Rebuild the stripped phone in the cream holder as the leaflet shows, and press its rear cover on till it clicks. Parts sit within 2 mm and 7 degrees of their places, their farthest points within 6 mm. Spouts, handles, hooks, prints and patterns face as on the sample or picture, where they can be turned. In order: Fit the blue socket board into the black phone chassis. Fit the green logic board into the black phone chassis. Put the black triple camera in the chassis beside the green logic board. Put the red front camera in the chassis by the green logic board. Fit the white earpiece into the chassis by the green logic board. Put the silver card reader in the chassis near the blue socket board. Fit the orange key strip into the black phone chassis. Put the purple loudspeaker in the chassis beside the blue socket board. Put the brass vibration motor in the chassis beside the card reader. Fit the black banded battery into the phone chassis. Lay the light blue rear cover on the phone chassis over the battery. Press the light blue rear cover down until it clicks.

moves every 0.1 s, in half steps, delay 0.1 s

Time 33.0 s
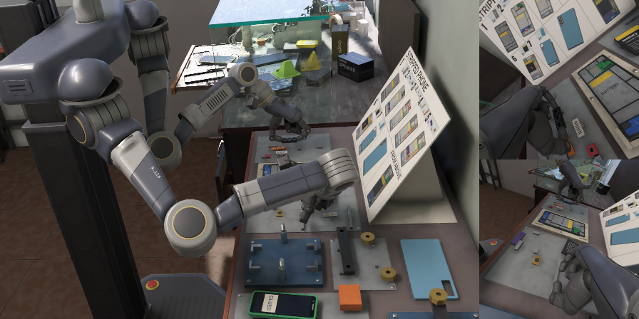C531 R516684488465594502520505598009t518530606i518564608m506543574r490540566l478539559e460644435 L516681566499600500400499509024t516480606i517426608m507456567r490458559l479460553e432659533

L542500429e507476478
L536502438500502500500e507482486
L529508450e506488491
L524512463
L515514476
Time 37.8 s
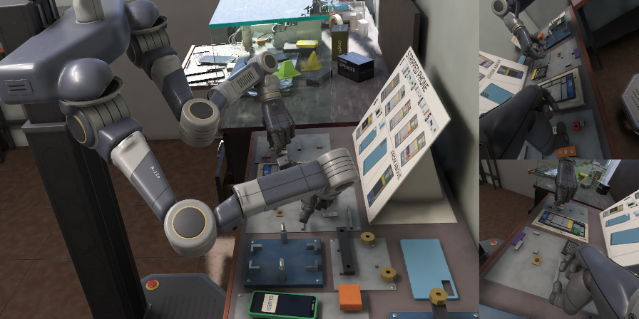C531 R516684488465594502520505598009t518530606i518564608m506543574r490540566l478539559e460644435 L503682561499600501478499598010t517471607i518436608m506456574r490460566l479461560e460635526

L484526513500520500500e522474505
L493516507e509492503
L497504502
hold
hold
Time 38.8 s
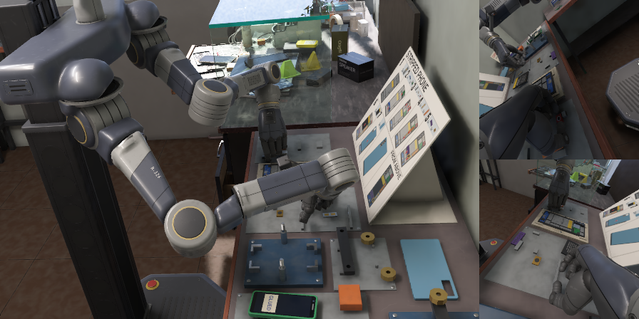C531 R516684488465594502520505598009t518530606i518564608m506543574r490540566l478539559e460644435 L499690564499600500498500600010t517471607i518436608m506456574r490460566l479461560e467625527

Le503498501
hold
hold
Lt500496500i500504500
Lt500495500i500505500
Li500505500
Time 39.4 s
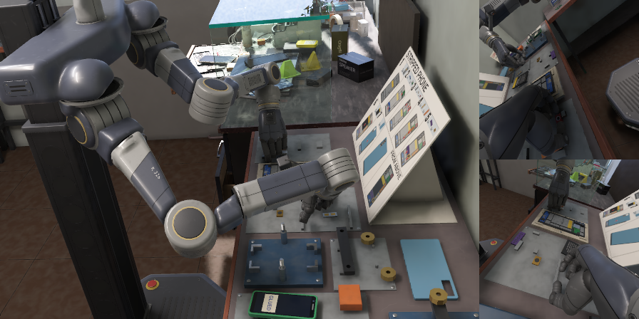C531 R516684488465594502520505598009t518530606i518564608m506543574r490540566l478539559e460645435 L499690564500600500498500600009t517470607i518437608m506456574r490460566l479461560e468624527

Lt500500499i500501499
Lt501500498i501503498m500500498r500500499l500500499
Lm500500497r500500497l500500497
Lt500498499m500500497
Lm500500497r500500497l501500497
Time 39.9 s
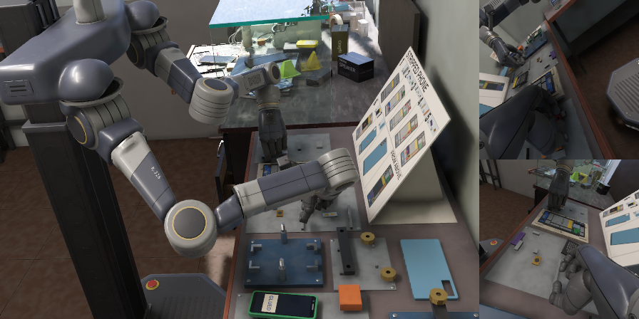C531 R516684488465594502520505598009t518530606i518564608m506543574r490540566l478539559e460645435 L499690564499600500498500600005t518468606i518440608m506456573r490460565l478461559e468624527

Lm500500497r500499498l501499498
Lm500500497r500499498
Li500503499l500499499
L499498503
L499486503e506480498
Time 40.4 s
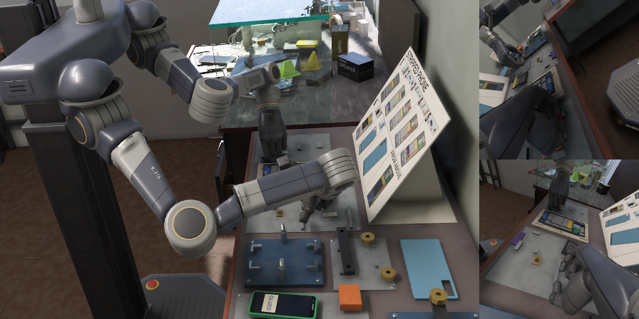C531 R516684488465594502520505598009t518530606i518564608m506543574r490540566l478539559e460645435 L499690564499600500498500600005t518467606i518440608m506456568r490459561l479460555e468624527

L500474500e513454498
L504466495e512444497
L513464487e507444496
L533472466500502500500e498456494
L551484447500506500500e492472491
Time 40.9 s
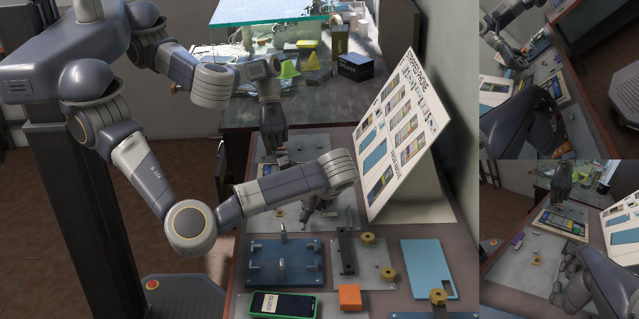C531 R516684488465594502520505598009t518530606i518564608m506543574r490540566l478539559e460644435 L501683562500600500498500600004t518467606i518440608m507456568r490459561l479460555e470613526

L561492433500508500500
L566496430499508498500
L565498431499508498500
L563500435499508498500e509494506
L555502442499506498500
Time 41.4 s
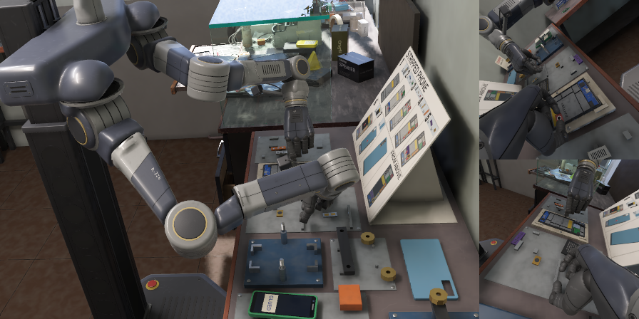C531 R516684488465594502520505598009t518530606i518564608m506543574r490540566l478539559e460645435 L518681544499600500505500600004t518467606i518440608m507456568r490459561l479460555e468609525

L549502451499504498500
L540506459499504498500
L531510467
L520516480499502498500
L510516489
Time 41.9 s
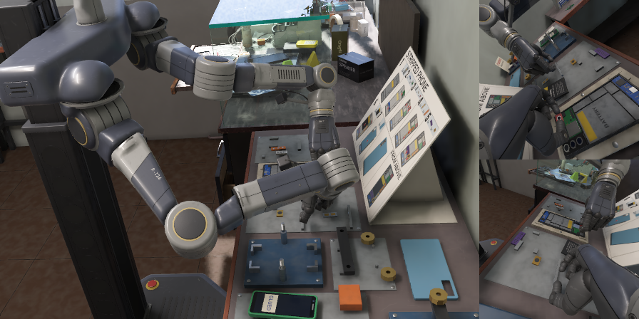C531 R516684488465594502520505598009t518530606i518564608m506543574r490540566l478539559e460645435 L531683531500600500509500600004t518467606i518440608m507456568r490459561l479460555e472610528

L502510496
hold
hold
hold
L501502502500498522500
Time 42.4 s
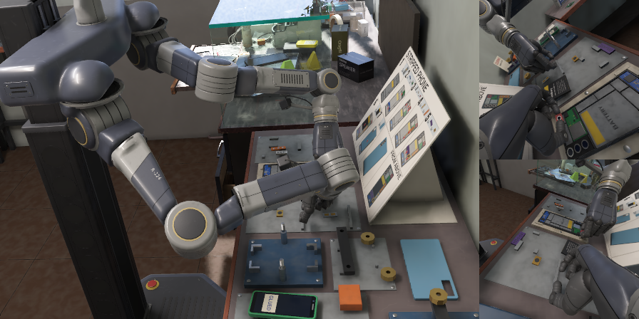C531 R516684488465594502520505598009t518530606i518564608m506543574r490540566l478539559e460645435 L532685529500600500510500599004t518467606i518440608m507456568r490459561l479460555e472612528

L504506502503498541500
L503508505503500529500
L501504504501500509500
L497500502
hold
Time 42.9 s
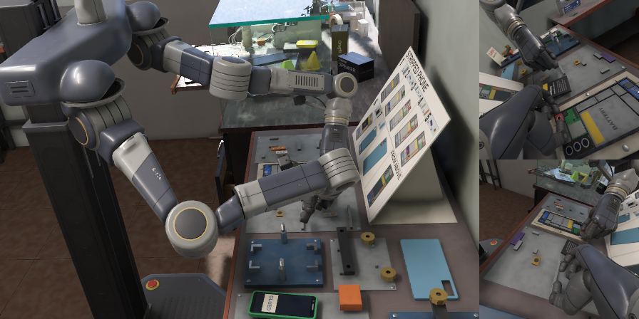C531 R516684488465594502520505598009t518530606i518564608m506543574r490540566l478539559e460645435 L533687529480598501509500600004t518467606i518440608m507456568r490459561l479460555e480614535

hold
hold
hold
L498498501t500499500i500501500
Lt500501500i500499500
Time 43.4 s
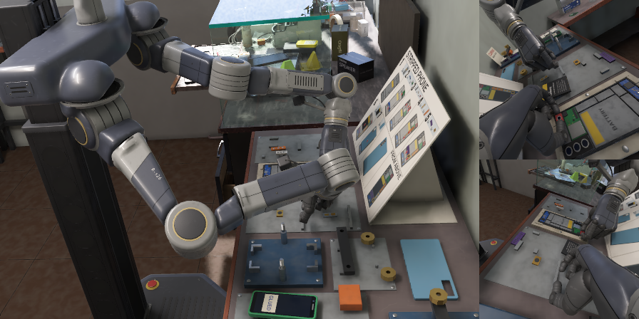C531 R516684488465594502520505598009t518530606i518564608m506543574r490540566l478539559e460645435 L532687529480598501509500600004t518467606i518440608m507456568r490459561l479460555e480614535

Lt500503501i500498500
Lt500503500i500497500
Lt500501500m500500503r500500502l500500502
Lm500500505r500501503l500501503
Lr500501503
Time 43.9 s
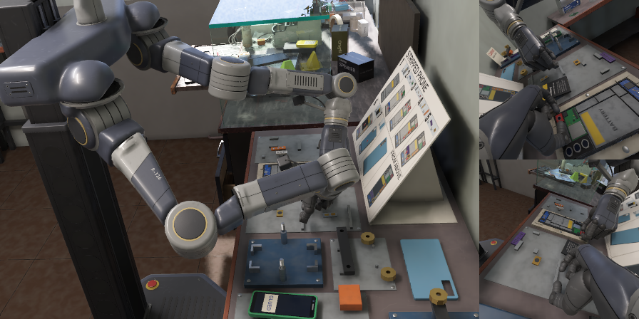C531 R516684488465594502520505598009t518530606i518564608m506543574r490540566l478539559e460645435 L532687529480598501509500600008t518470607i518437608m507457570r490459562l479460556e480614535

Lm500500503l500501502
Lr500500502
Ll500500501
L497494502t500501500i500499500m500500501
L494480506
L488468515499500498500l501500501
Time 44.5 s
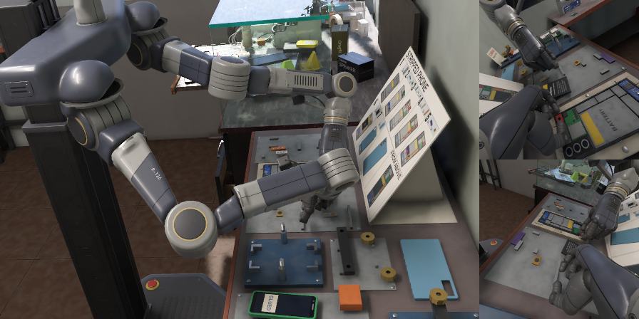C531 R516684488465594502520505598009t518530606i518564608m506543574r490540566l478539559e460645435 L532686529480598501509500600009t518470606i518436608m507457574r490460566l478461559e479614535

L470470541498500494500
L452480570500500488500
L444490582498500487500e482498483
L441496584498502487500e489498490
L441502584498502487500e499486498
